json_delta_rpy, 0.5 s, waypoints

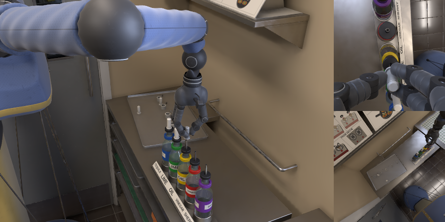R 598 -460 289, -5 0 -100, -99 14 4, 1, tips 0 -13 176, 15 11 178, -15 10 178. Base. Camera 197 -1327 919, 30 81 -50, 94 -35 0

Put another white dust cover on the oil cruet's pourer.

{"arm": {"position": {"x": -3.5, "y": -2.2, "z": -4.8}, "rotation": {"roll": 3.2, "pitch": 0.1, "yaw": 0.0}, "grip": 0.00, "thumb": {"thumb_x": 0.0, "thumb_y": 7.5, "thumb_z": -2.9}, "index": {"index_x": 0.0, "index_y": -4.6, "index_z": -1.8}, "middle": {"middle_x": 0.0, "middle_y": -6.7, "middle_z": -2.5}}, "base": {"forward": -0.1, "left": 0.0, "turn_left": 0.0}}
